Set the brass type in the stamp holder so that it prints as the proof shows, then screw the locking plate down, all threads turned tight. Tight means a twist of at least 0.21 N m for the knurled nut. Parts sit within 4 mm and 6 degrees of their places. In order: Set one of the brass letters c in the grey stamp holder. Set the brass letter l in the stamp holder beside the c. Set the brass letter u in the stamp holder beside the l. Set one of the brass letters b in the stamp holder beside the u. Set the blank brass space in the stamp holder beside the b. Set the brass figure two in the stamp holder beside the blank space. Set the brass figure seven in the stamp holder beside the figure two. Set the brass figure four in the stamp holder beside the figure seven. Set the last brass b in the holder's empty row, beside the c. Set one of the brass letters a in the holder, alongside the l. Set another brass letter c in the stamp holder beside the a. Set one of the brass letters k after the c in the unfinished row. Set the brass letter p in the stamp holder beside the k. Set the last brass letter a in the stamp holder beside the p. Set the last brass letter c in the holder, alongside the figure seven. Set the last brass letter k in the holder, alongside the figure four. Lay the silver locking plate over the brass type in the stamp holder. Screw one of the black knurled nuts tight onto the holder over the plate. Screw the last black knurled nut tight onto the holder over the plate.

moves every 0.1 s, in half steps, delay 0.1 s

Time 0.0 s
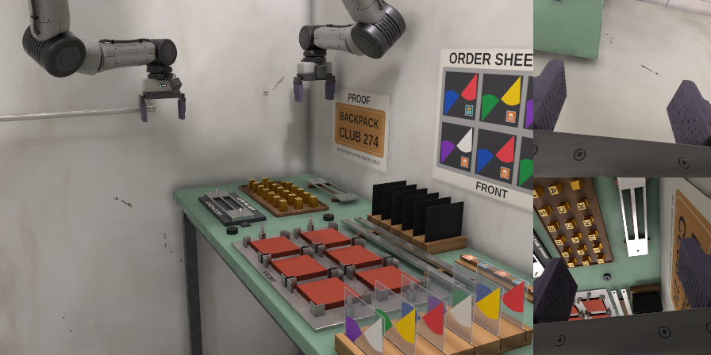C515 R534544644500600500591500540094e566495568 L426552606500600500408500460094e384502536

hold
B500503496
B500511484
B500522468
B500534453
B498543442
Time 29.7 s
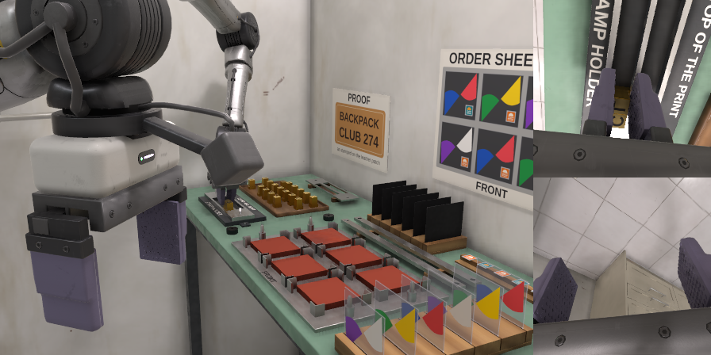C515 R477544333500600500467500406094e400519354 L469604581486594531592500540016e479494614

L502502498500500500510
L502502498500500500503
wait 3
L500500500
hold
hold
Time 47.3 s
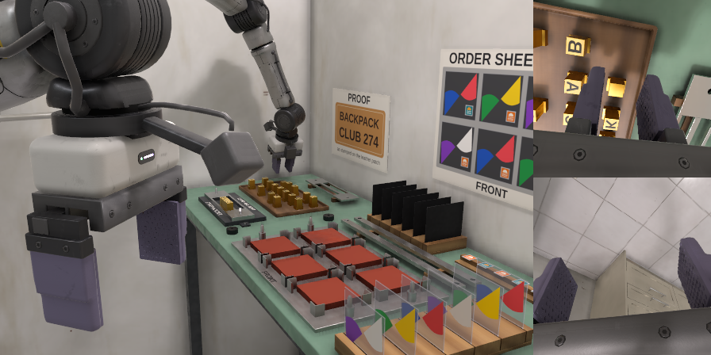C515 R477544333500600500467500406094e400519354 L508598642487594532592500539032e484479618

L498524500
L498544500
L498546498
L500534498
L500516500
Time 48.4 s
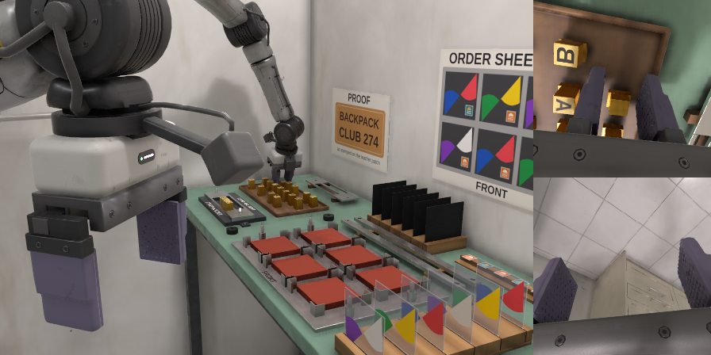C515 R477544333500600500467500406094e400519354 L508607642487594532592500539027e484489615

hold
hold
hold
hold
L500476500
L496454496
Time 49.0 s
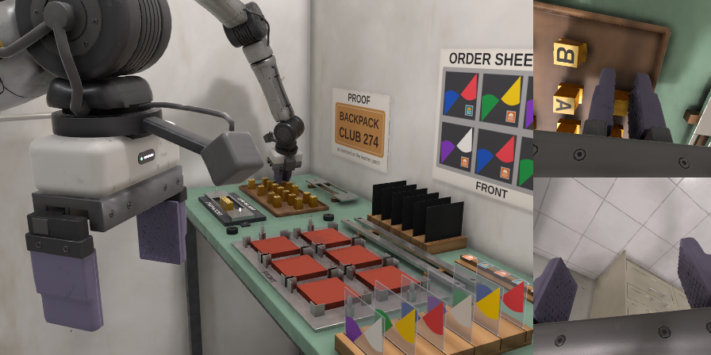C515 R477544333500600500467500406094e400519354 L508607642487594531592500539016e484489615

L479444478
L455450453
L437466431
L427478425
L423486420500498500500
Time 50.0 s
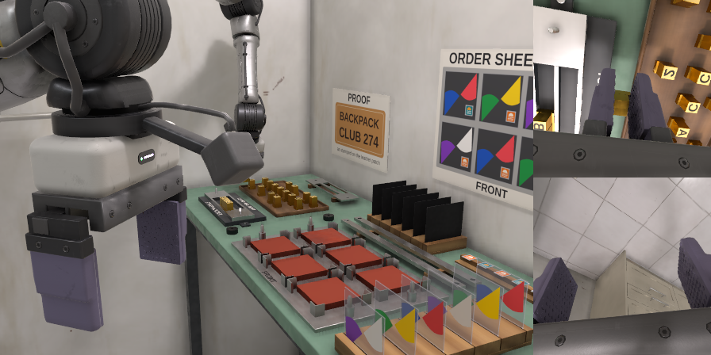C515 R477544333500600500467500406094e400519354 L478593610487594532592499539016e481471621

L431512425
L438518435500498500500e497548490
L465528459e497548488
L491534481
L500530496
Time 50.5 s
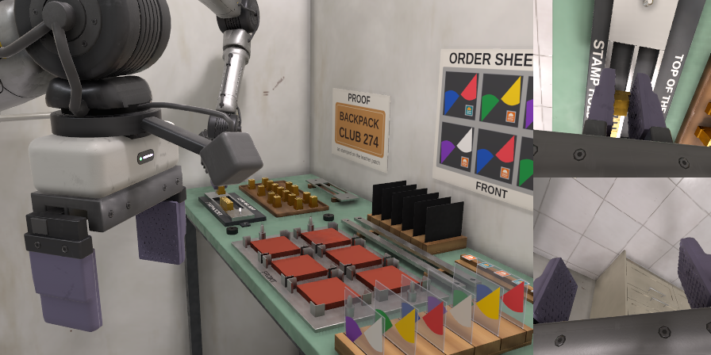C515 R476544333500600500467500406094e400519354 L464598594487594531592499540016e479482619

L502522496
L502512496
L502504500
hold
hold
L500504500
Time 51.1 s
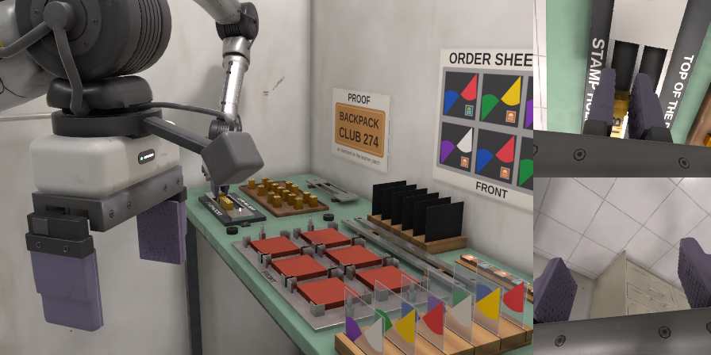C515 R477544333500600500467500406094e400519354 L464602594487594531591500540016e479487618

L500506500
L500510500
L500512500
L500512498
L500508496
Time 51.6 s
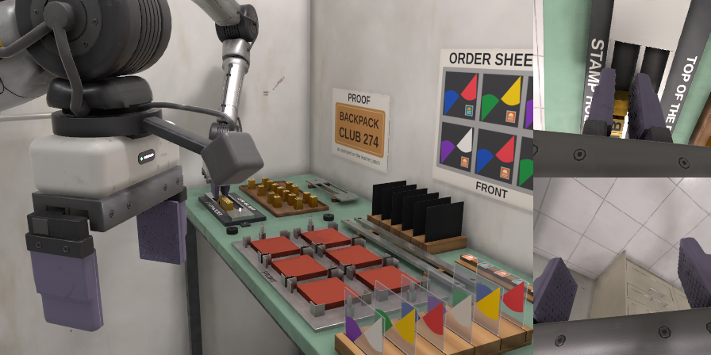C515 R477544333500600500467500406094e400519354 L464604594487594531592500540016e478489617

L502506496
L502504498
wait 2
L500502500500500500510
L500502500500500500503
hold
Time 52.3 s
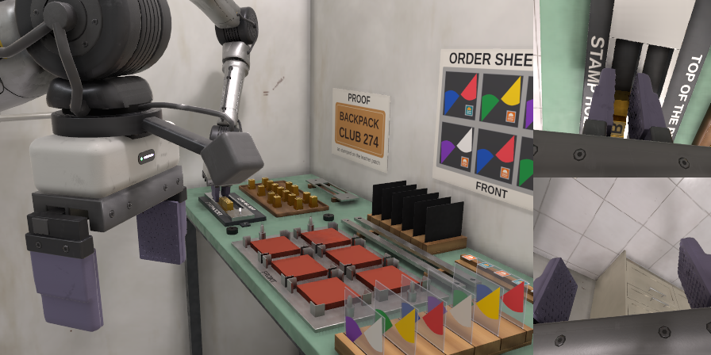C515 R477544333500600500467500406094e400519354 L464605593486594531592500540016e478490617

hold
hold
hold
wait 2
L500476500
L504456504500500500513
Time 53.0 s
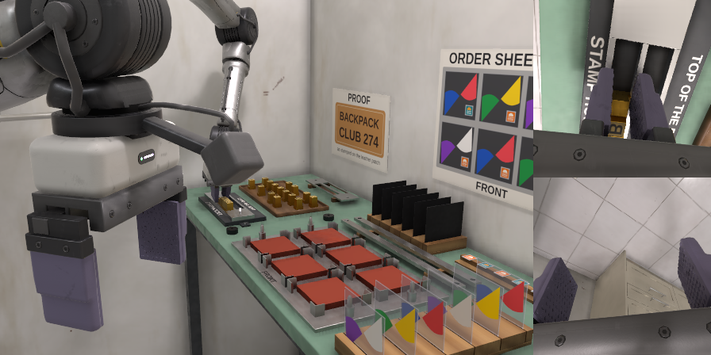C515 R477544333500600500467500406094e400519354 L464606593486594531592500540019e478490616

L524450528
L544460551500502500500
L563474571
L573488579
L574498583
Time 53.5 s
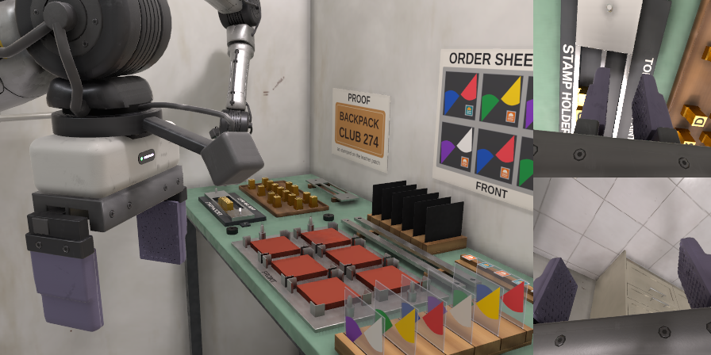C515 R477544333500600500467500406094e400519354 L472596602487594532592500539029e481477620

L572504583500502500500
L565512573
L552518556
L528514530
L509504513
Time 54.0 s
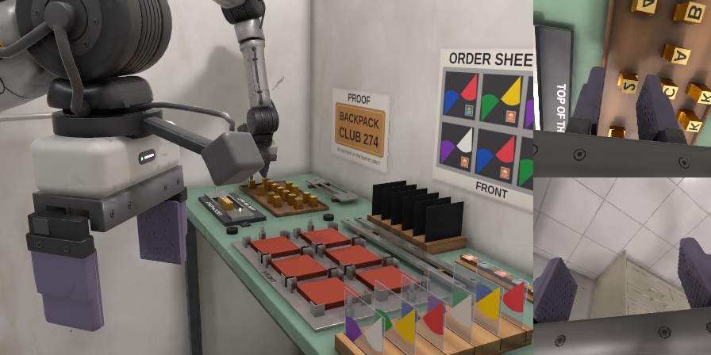C515 R477544333500600500467500406094e400519354 L490597622487594531592500539032e482474620

L500500502
hold
hold
hold
L498518500
L498534500
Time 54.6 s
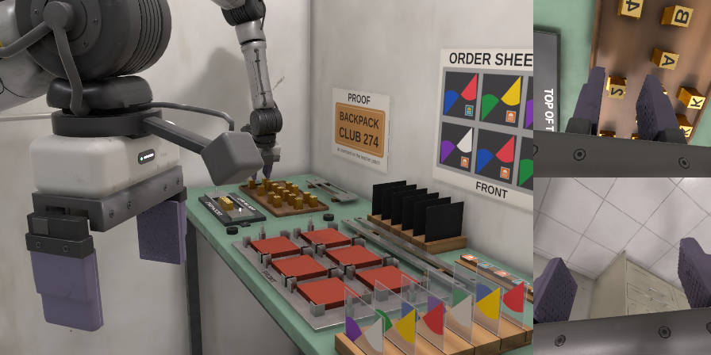C515 R477544333500600500467500406094e400519354 L491598623487594532592500539032e482475620

L498538498
L500530500
L500518500
hold
hold
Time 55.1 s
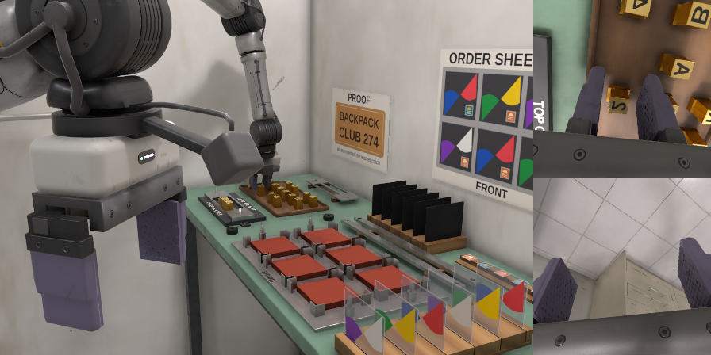C515 R477544333500600500467500406094e400519354 L491605623487594532592500539032e482482618

L500498500500500500468
L500500500
hold
hold
hold
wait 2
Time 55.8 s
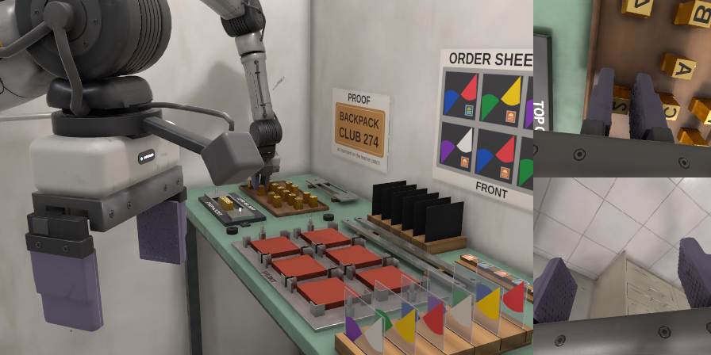C515 R477544333500600500467500406094e400519354 L491606623487594532592500539017e482483618

hold
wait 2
L500476500
L496452498
L481442485
L459446463
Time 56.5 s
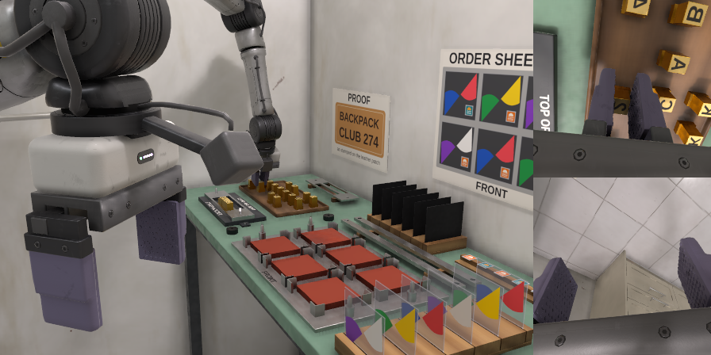C515 R477544333500600500467500406094e400519354 L491601623487594532592500539016e482478619

L438460443
L426476437500498500500
L421490432
L421498430
L426508435
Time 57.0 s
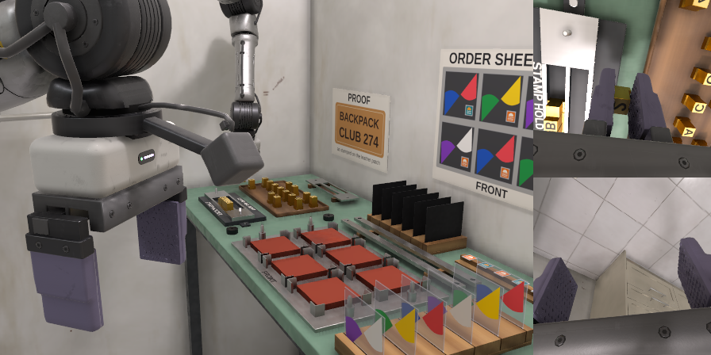C515 R477544333500600500467500406094e400519354 L475592609487594532592499539016e481471621

L438518445500498502500
L462530465
L489536483
L502532494
L504522496
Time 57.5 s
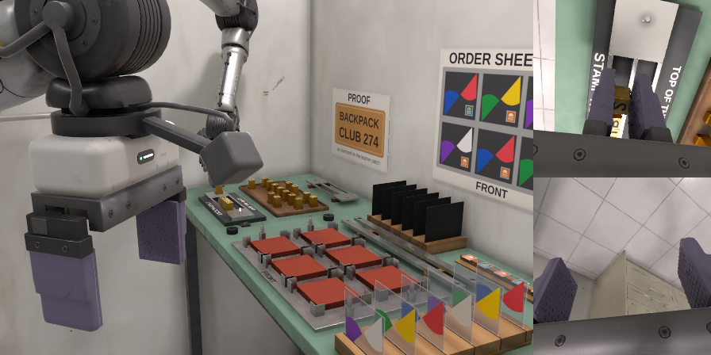C515 R477544333500600500467500406094e400519354 L462597597486594532592500540016e478482619

L502512498
hold
hold
hold
L500502500
L500506500498500498500
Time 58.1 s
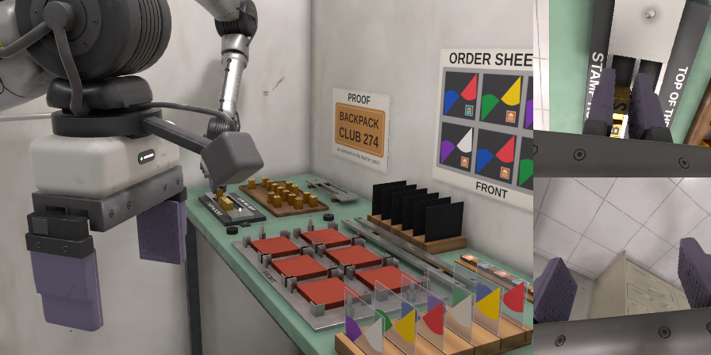C515 R477544333500600500467500406094e400519354 L463601597486594532592500540016e478485619

L500510498
L500512498e506510494
L502512498
L502510496
L500506498
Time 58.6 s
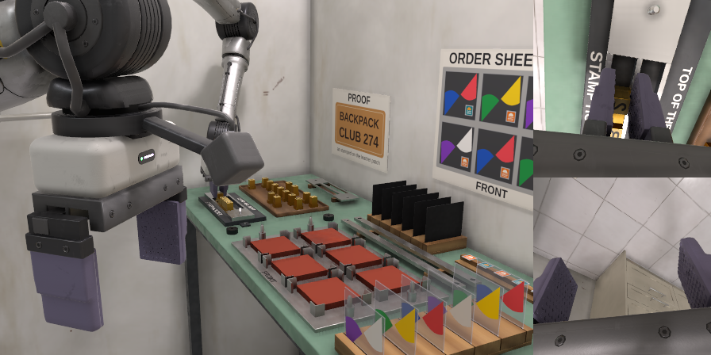C515 R477544333500600500467500406094e400519354 L463603596487594531592499540016e479487618

L500504498
hold
L500500498
hold
hold
L500500500500500500510
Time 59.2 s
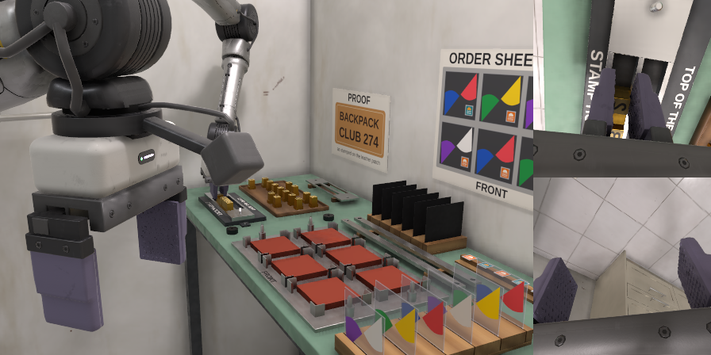C515 R477544333500600500467500406094e400519354 L463604596487594531592500540016e478488617

L500500500500500500503
hold
hold
hold
hold
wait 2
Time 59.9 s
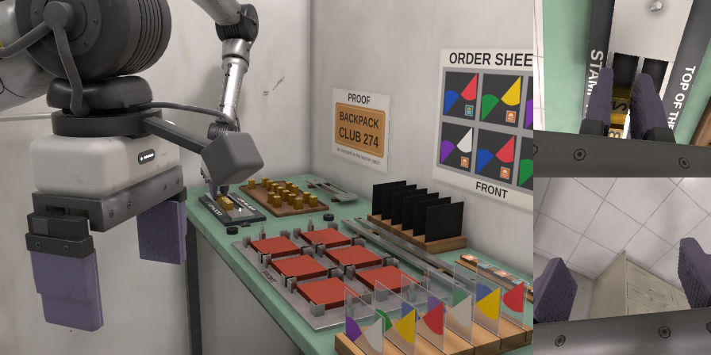C515 R477544333500600500467500406094e400519354 L463604596487594531592500540019e478488617

L500478500
L506458500500500500513
L534454506
L566466509
L591478510
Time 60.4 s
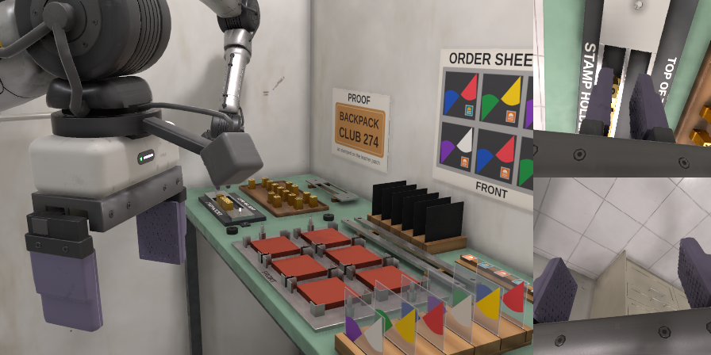C515 R476544333500600500467500406094e400519353 L467597597487594531592500540019e480482619

L603488513500502500500
L607496514
L607500514
L607502514
L605504515
